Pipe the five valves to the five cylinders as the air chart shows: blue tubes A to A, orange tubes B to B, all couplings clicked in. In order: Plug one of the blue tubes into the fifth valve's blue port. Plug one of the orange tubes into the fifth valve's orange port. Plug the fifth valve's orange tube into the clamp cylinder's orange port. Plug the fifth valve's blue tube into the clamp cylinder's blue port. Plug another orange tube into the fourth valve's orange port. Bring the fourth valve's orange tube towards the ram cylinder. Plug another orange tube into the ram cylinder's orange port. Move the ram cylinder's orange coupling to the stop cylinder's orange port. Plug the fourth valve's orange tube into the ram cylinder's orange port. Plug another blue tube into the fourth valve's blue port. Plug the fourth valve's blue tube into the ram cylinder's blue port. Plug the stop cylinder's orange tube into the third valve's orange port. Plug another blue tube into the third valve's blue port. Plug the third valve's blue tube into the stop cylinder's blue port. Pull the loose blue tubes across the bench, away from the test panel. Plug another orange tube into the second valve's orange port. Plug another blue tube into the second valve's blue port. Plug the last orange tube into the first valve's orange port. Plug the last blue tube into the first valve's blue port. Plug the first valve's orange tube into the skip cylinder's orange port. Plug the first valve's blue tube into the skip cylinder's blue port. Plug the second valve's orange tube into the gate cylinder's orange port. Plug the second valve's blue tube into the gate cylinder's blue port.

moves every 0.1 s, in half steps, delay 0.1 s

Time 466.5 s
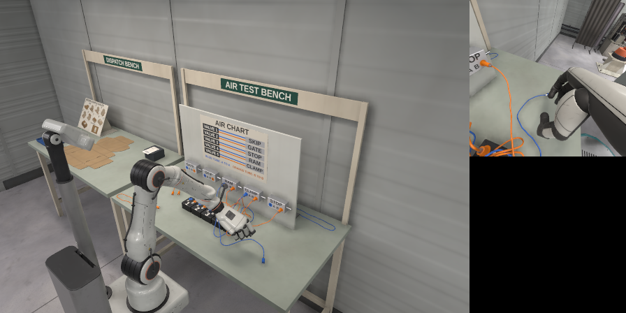C528 R503770565526592528573500431025t523531657i524594656m509562605r486558594l470556585e416647499

R509450496498536501500t500504498i500497498m500500499r499500499l500500499
R509454496498536501500t500497499i500498500m499500500r499500500l501500500
R511460495500536500500t500499500l500500501
R511464495500536500500t501504500m500500501l500500501
R513466494500536500500t501506500
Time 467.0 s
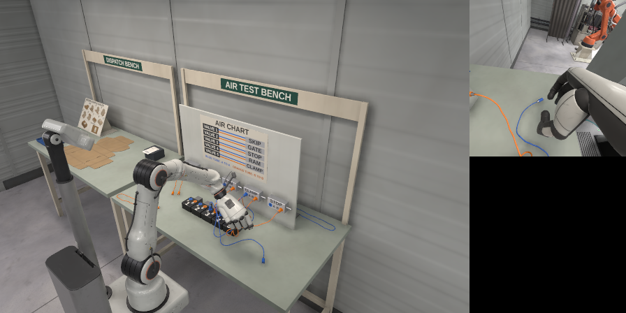C528 R506757563534592518546500411019t524536655i525592656m508562605r485557594l470556585e417648502

R513468494500536500500t501507498i501494498m500500499r500500499l501500498
R513474494500536500500t501511496i502488495m500500495r500500496l501500496
R513478494500536500500t499500500i500499500m500501500r501500500l501500500
R513482494498536501500t499497502i499505502m500500502r500500502
R515484493498536501500l500500502
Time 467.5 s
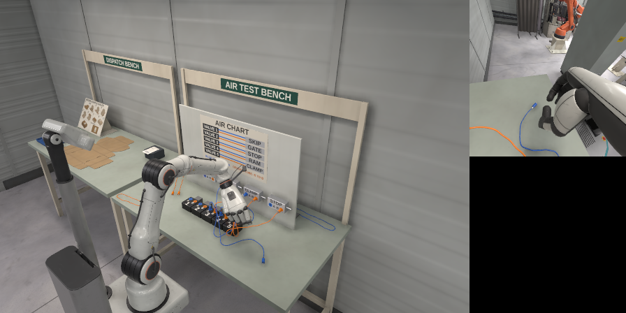C528 R509750561537593506514501401007t525545653i526586655m509562603r486557592l470556583e423652510

R515488493500536500500t500498501
R515492493499536498500
R515496493499536498500
R515498493500536500500
R516500492500536500500
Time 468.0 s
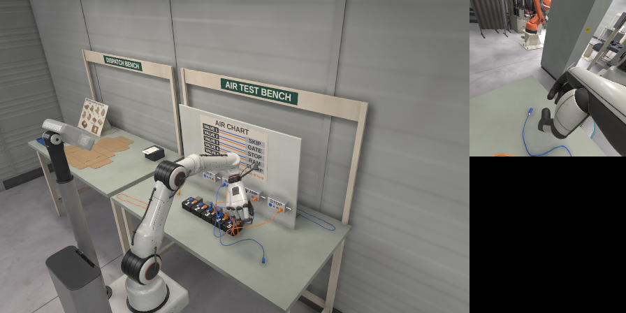C528 R513747560536593493480500402013t524542655i525591656m509561606r486557594l470556585e431659518

R516506492500536500500
R515510493500536500500
R515512493499536498500
R515514493501536497500
R513520491502536499500
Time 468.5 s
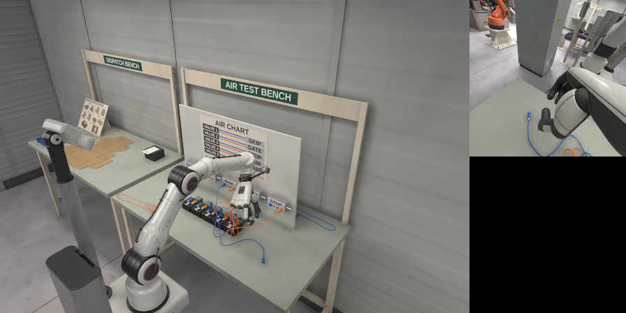C528 R516749558532593481448500414013t524542655i525591656m509561606r486557594l470556585e442669525

R513524491500534500500
R516528492500534500500
R515530493500536500500
R515536493502536499500
R513540494502534499500
